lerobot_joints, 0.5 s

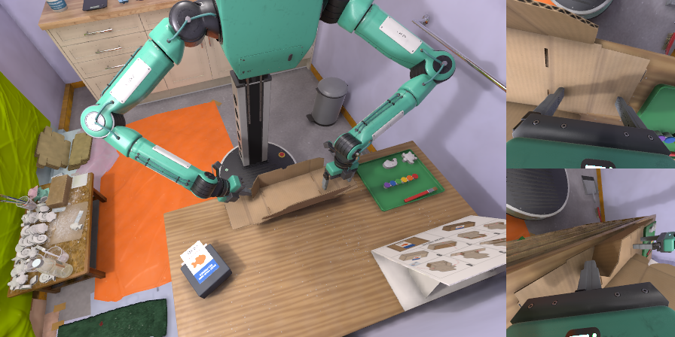R joints 38 59 -77 105 104 -38 18, 439 -171 35, 1 72 -70, -1 70 72, 0. L joints 67 39 -105 106 55 -67 79, 500 183 16, 13 0 -99, -2 100 0, 100. Torso joints 783. Base. Camera 874 -264 896, -52 14 -84, 30 95 -3
{"right_j1.pos": 37.5, "right_j2.pos": 59.1, "right_j3.pos": -76.5, "right_j4.pos": 105.0, "right_j5.pos": 103.6, "right_j6.pos": -37.8, "right_j7.pos": 17.6, "right_grip.pos": 0, "left_j1.pos": 67.1, "left_j2.pos": 39.1, "left_j3.pos": -105.5, "left_j4.pos": 105.6, "left_j5.pos": 54.7, "left_j6.pos": -66.7, "left_j7.pos": 79.0, "left_grip.pos": 91, "t1.pos": 783.4, "forward.pos": 0.0, "left.pos": 0.0, "turn_left.pos": 0.0}

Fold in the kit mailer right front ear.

{"right_j1.pos": 40.4, "right_j2.pos": 51.3, "right_j3.pos": -81.3, "right_j4.pos": 106.2, "right_j5.pos": 91.4, "right_j6.pos": -34.2, "right_j7.pos": 32.4, "right_grip.pos": 0, "left_j1.pos": 66.3, "left_j2.pos": 38.6, "left_j3.pos": -106.0, "left_j4.pos": 104.6, "left_j5.pos": 53.9, "left_j6.pos": -65.8, "left_j7.pos": 78.6, "left_grip.pos": 91, "t1.pos": 781.8, "forward.pos": 0.1, "left.pos": 0.1, "turn_left.pos": 0.0}
